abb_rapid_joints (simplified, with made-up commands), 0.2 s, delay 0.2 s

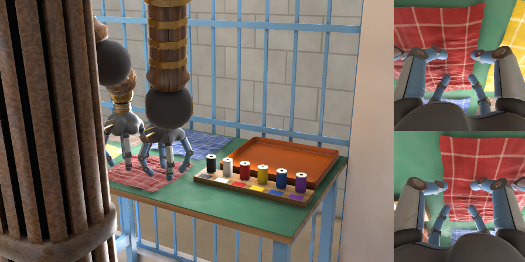R joints -48 5 10 84 -1 -88 -8, 463 64 6, 0 0 -100, 70 71 0, 80, tips 0 -50 179, 50 0 179, 0 50 179, -50 0 179. L joints -83 38 125 99 -31 -76 -86, 461 231 6, 0 0 -100, -72 70 0, 80, tips 0 50 179, 50 0 179, 0 -50 179, -49 0 179. Torso joints 628. Base. Camera -643 -750 618, 80 50 -33, 52 -85 -2
T_ROB_R: MoveAbsJ [-48.3,4.6,10.4,83.9,-0.8,-88.3,-7.7], v10, fine, tool0;
T_ROB_R: g_MoveTo 79.8;
T_ROB_R: Set_thumb [0.0,-49.7,178.6];
T_ROB_R: Set_index [49.6,-0.2,178.9];
T_ROB_R: Set_middle [-0.1,49.7,178.7];
T_ROB_R: Set_ring [-49.9,-0.5,179.1];
T_ROB_L: MoveAbsJ [-82.5,38.5,125.1,98.9,-31.3,-76.3,-85.6], v10, fine, tool0;
T_ROB_L: g_MoveTo 80.3;
T_ROB_L: Set_thumb [0.0,49.8,178.7];
T_ROB_L: Set_index [49.9,-0.2,178.8];
T_ROB_L: Set_middle [-0.2,-50.1,178.6];
T_ROB_L: Set_ring [-49.4,0.0,179.0];
Set_torso [627.8];
Set_base [0.0,0.0,0.0];

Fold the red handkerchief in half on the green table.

T_ROB_R: MoveAbsJ [-48.2,4.6,10.4,83.5,-0.9,-87.9,-7.7], v10, fine, tool0;
T_ROB_R: g_MoveTo 80.2;
T_ROB_R: Set_thumb [0.0,-50.5,178.5];
T_ROB_R: Set_index [49.7,-0.2,178.8];
T_ROB_R: Set_middle [-0.1,49.8,178.6];
T_ROB_R: Set_ring [-50.1,-0.5,179.0];
T_ROB_L: MoveAbsJ [-82.5,38.4,125.2,98.4,-31.3,-75.9,-85.5], v10, fine, tool0;
T_ROB_L: g_MoveTo 80.5;
T_ROB_L: Set_thumb [0.0,50.5,178.7];
T_ROB_L: Set_index [50.2,-0.2,178.7];
T_ROB_L: Set_middle [-0.2,-50.2,178.5];
T_ROB_L: Set_ring [-49.4,0.0,178.9];
Set_base [0.2,0.0,0.0];
